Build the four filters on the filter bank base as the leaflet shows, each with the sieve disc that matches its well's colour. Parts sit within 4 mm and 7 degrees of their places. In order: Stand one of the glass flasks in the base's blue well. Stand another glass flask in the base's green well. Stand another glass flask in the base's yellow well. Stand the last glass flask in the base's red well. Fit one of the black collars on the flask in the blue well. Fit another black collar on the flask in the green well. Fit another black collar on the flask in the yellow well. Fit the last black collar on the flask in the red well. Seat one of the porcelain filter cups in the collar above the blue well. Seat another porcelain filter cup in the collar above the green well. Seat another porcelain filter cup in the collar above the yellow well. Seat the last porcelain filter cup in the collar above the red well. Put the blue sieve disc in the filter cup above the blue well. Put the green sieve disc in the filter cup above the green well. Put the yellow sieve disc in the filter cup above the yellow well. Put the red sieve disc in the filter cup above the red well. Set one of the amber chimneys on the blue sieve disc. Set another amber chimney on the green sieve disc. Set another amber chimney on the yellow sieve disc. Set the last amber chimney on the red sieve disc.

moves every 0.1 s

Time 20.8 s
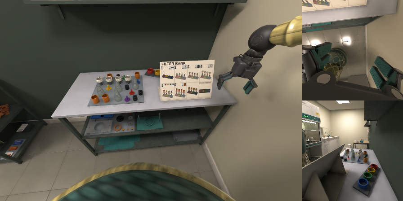C544 R605587363500600500596500471112e637479258 E517545

hold
B501500503
B504500513
B508500525
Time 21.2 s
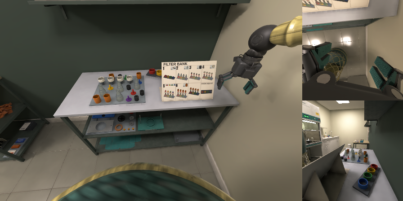C544 R605587363500600501596500471112e637479257 E517545

R498501503 B513500538
B516501549
B519501559
R498500501 B522501566
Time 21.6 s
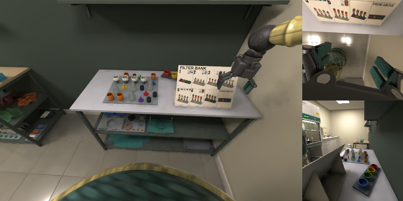C544 R604587363500600500596500471112e637479254 E517545

B524502572
B525502575
B526502576
B526502576
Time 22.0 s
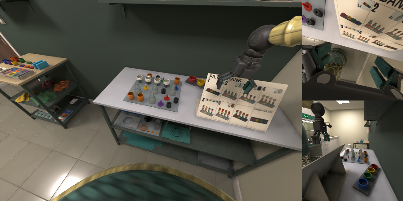C544 R604587363500600500596500471112e637479254 E517545

R499499500 B525502573
B523502569
B521501561
R499499498 B518501551
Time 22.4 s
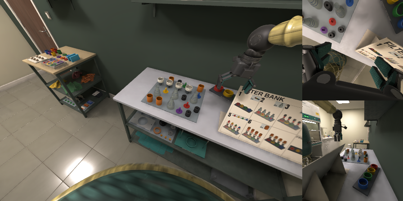C544 R604587363500600500596500471112e637479255 E517545

B514501543
B510501531
R500499498 B506500517
R501499497
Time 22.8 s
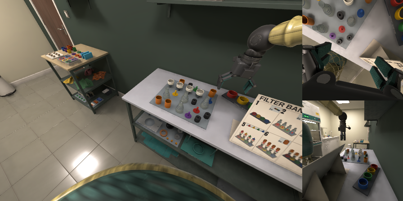C544 R604587363500600500596499471112e637479258 E517545

R502499497
hold
hold
hold
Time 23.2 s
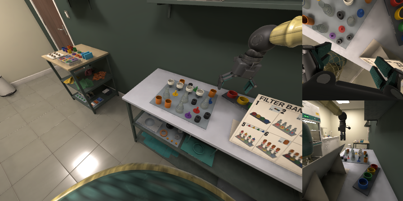C544 R605587363500600500596500471112e637479258 E517545

hold
hold
hold
hold
E494499
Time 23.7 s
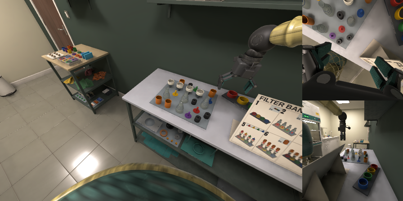C544 R605587363500600500596500471112e637479258 E517545

E473496
E442491
E414487
E401485
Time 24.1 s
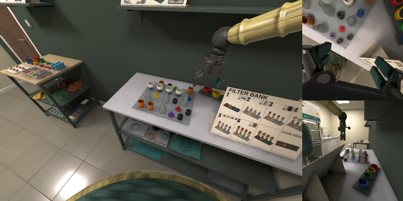C542 R569588384500600500600500496112e626480290 E503542

E409487
E438491
hold
hold
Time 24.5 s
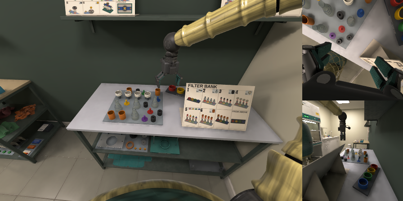C539 R527588395500600500598500522112e606481320 E488540

hold
hold
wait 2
R497504504500500500460
R493509509500500500460
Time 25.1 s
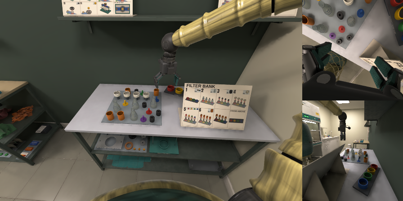C539 R525589396500600500597500523107e605481322 E487540

R487518518500500500460
R483525525500500500460
R481529528500500500480e476517531
R480532529e475520533
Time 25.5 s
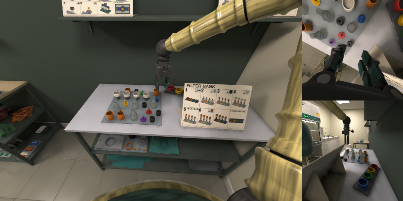C539 R519599406500600500597500523046e596486333 E487540

R481533528e475520531
R482534526e476520528
R484533523e478520525
R487530519e482519521
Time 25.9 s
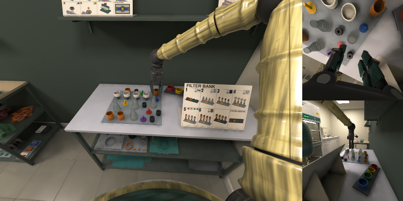C539 R511613417500600499597500523046e585495345 E487540

R490524514e486515516
R493519510e490512512
R496513506
R498508503
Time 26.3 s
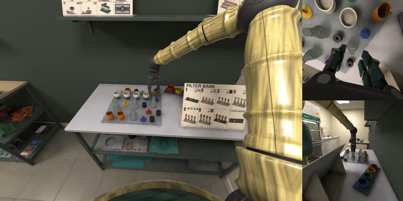C539 R508622422500600500597500523046e581500351 E487540

R499503501
hold
hold
hold
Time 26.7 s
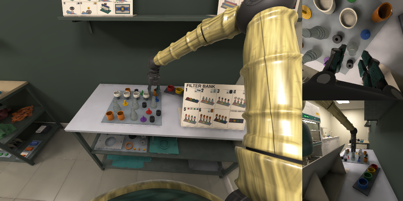C539 R507623422500600500597500523046e580501351 E487540

R499509500
R499518501
R499524501
R500523500
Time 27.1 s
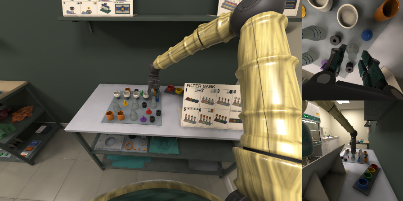C539 R507631423500600500597500523046e578503354 E487540

R500517499e498509506
R500510499e500506504
Re500503502
R499500500
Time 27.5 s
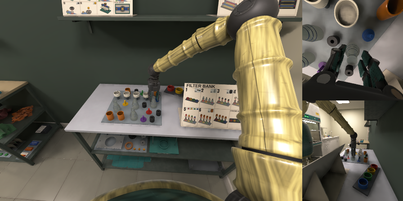C539 R507635422500600500597500523046e577506356 E487540

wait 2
R500500500
hold
R500500500500500500471
hold
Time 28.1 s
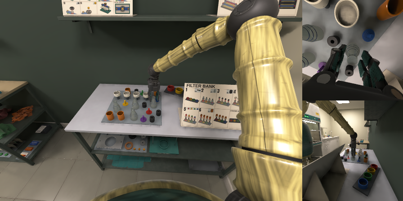C539 R507635423500600500597500523044e577506356 E487540

hold
hold
hold
hold
R500495500500500500493
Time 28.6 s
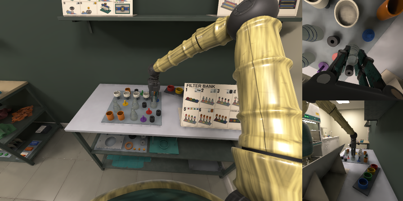C539 R507635423500600500597500523024e577506356 E487540

R501487500
R508480506
R522477515
R535480523e526503496
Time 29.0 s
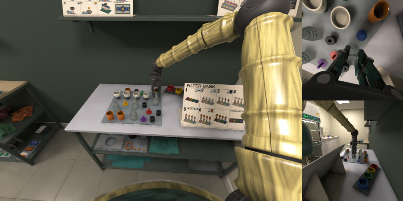C539 R514626427500600500597500523024e582504353 E487540

R543486528e529508498
R545491528e526510499
R546492528e525510498
R547491526e524510498
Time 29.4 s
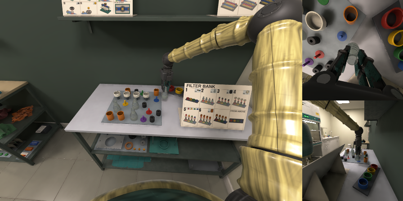C539 R533622439499600500597501523024e594508352 E487540

R548492525e523510497
R550492523e522510497
R551492522e522510496
R550492520e521510496
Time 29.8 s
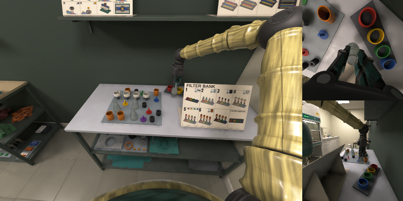C539 R555619449499600500597501523024e604512351 E487540

R551492517e521510496
R552493514e522509494
R553494510e522508493
R554496506e524508491
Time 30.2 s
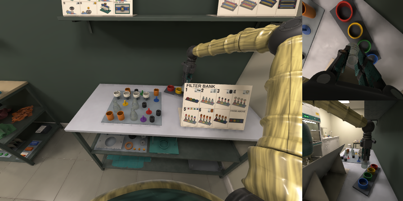C539 R578616455499600500597501523024e613517348 E487540

R554496502e525507489
R553498497e526507487
R550501492e526506485
R541505491e522506487
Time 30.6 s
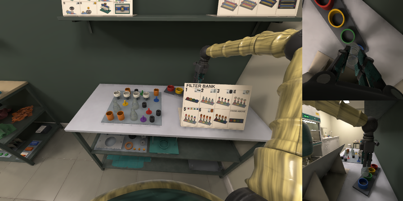C539 R601616453499600500597501523024e625520343 E487540

R526508492e515505492
R513510495e508505497
R504509497
R500506499
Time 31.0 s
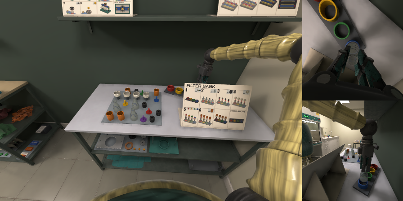C539 R606621452500600500597500523024e629522341 E487540

R499504499
R499502500
hold
R499499500
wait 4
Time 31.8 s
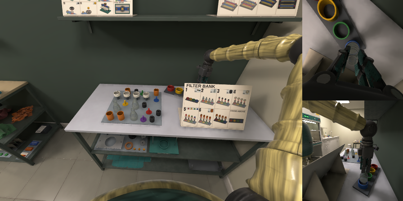C539 R606622452500600500597500523024e629523341 E487540

R498499499
hold
R499498499
hold
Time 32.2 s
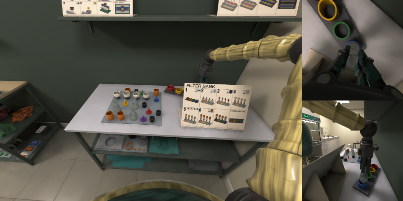C539 R606622452500600500597500523024e629523341 E487540

hold
hold
R500502499
R501503498
R501504498
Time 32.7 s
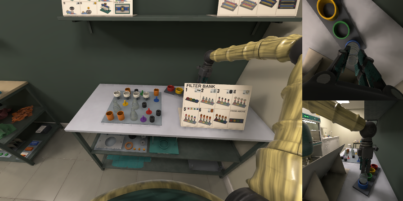C539 R606623451500600500597500523024e630523341 E487540

R500504499
R499505500
R499505500
R499505500
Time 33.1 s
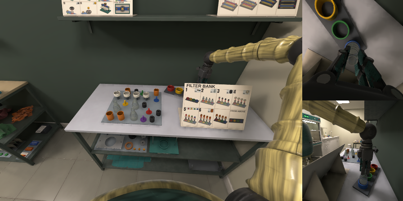C539 R606625451500600500597500523024e629524341 E487540

R500505499
R500504499
R499504499
R499505500
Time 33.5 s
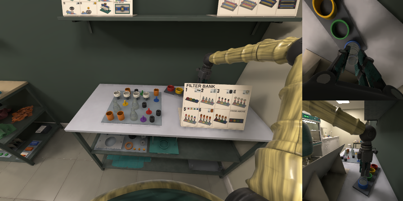C539 R606628451500600500597500523024e629525342 E487540

R499505500
R499505500
R499505499
R499504499
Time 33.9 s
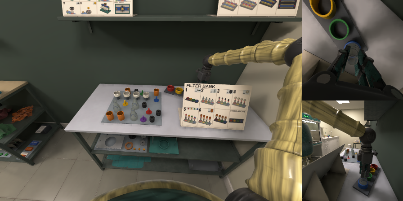C539 R606631451500600500597500523024e629526343 E487540

R499504499
R500504499
R500505500
R499505500
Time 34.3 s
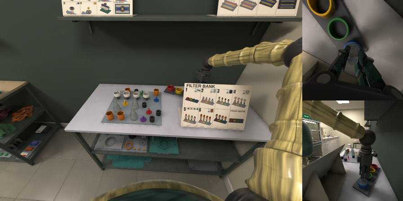C539 R606633451500600500597500523024e629526343 E487540

R499503500
R499499499
hold
hold
hold
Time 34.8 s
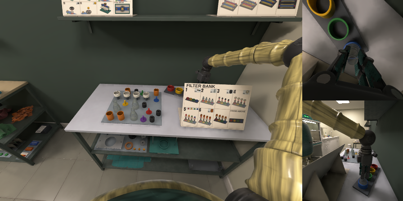C539 R606633451500600500597500523024e629526343 E487540

hold
hold
R499499500500500500522
R499497500
R499490500
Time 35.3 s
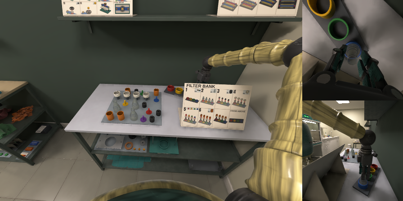C539 R606632451500600500597500523047e629526343 E487540

R499483499
R494478499
R486477500
R470484500
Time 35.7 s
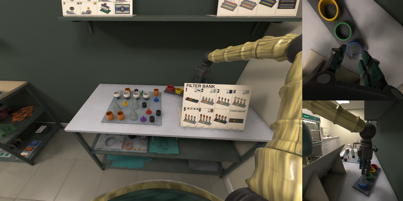C539 R602623452500600500597500523046e627522342 E487540

R455491499e483490507
R446497497e480491509
R444499495e477490509
R444499492e475489509
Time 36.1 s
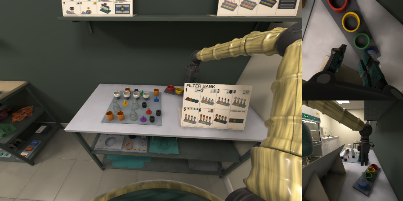C539 R580623450500600500597500523046e619517346 E487540

R445498491e475489508
R444498490e475489508
R444500489e474490508
R445500488e473490508
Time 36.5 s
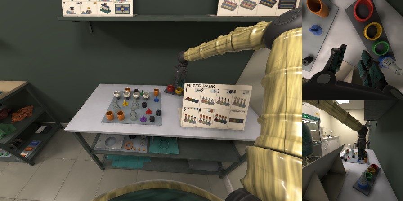C539 R556622446500600500597500523046e607512349 E487540

R445500487e473491507
R446499486e472491506
R447499486e471491506
R445499485e470491506
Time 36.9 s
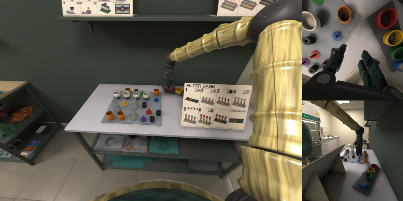C539 R532622440500600500597500523046e594508352 E487540

R446500484e470492505
R447500484e468493505
R447499483e467494504
R446499483e467494503
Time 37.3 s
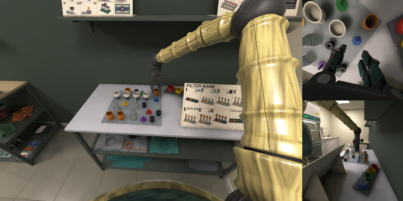C539 R509622432500600500597500523046e580505354 E487540

R447500482e467495503
R447500482e466496503
R447500482e465497502
R451500483e467498501
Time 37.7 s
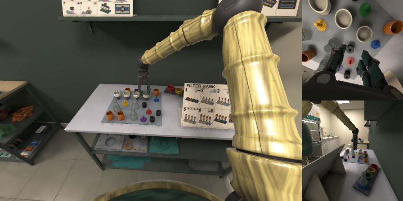C539 R487623425500600500597500523046e565503355 E487540

R454500483e469498500
R463502486e475500500
R471503489
R482504493
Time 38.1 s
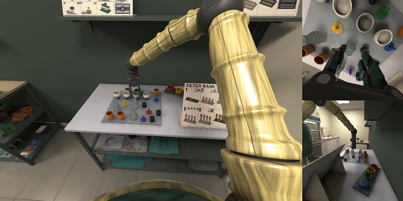C539 R472623419500600500597500523046e553503356 E487540

R490504496
R496503498
hold
hold
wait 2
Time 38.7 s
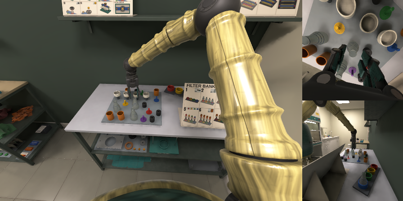C539 R470625419500600500597500523046e551503356 E487540

R500500500
hold
R501500500
hold
R500500500
hold
R500504500
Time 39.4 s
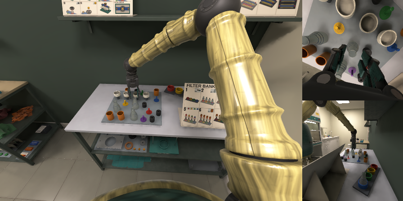C539 R470625419500600500597500523046e551503356 E487540

R501512500
R501518500
R501521500
R500517500
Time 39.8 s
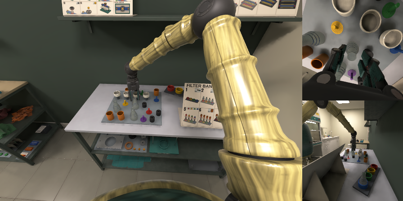C539 R471632419500600500597500523046e549506358 E487540

R499512499
R500506499e500504503
Re502502502
hold
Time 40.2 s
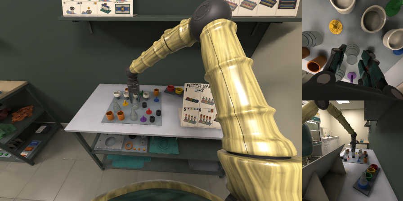C539 R471635419500600500597500523046e549508359 E487540

hold
hold
R499500500500500500471
R500500500
hold
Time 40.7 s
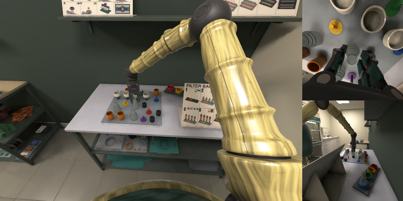C539 R471635419500600500597500523032e549508359 E487540

hold
hold
hold
R500495500
R500488500
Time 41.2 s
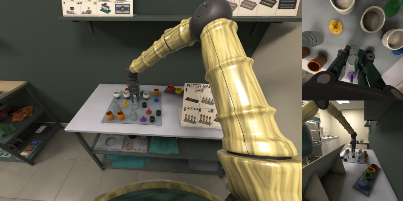C539 R471634419500600500597500523024e549508359 E487540

R503476501
R509464503e515484490
R518460506e523484490
R528465509e527487491
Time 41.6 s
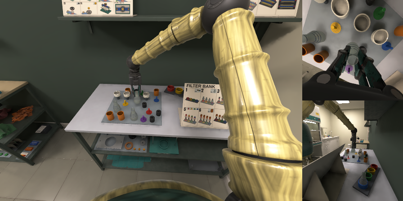C539 R477619421500600500597500523024e555502355 E487540

R536473513e530491492
R541477515e532494493
R545482516e534497494
R547490517e533500496
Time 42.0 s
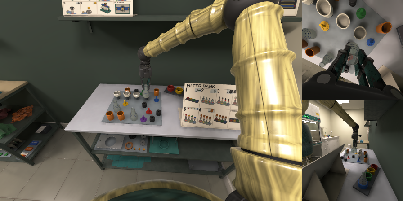C539 R495610427499600500597501523024e569498352 E487540

R549498518e531504498
R550502519e531506499
R549502517e530507498
R550502517e529508498
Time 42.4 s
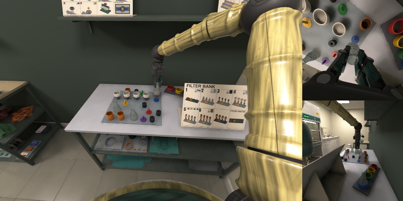C539 R516611435499600500597501523024e583501351 E487540

R549502517e528509498
R549502518e527510498
R549503518e526511498
R549503517e524511498
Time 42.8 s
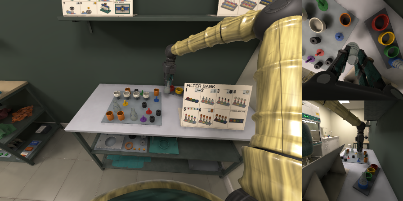C539 R538612443499600500597501523024e595506350 E487540

R548502517e523511498
R548502517e522512498
R549502517e521513499
R549503517e519513499
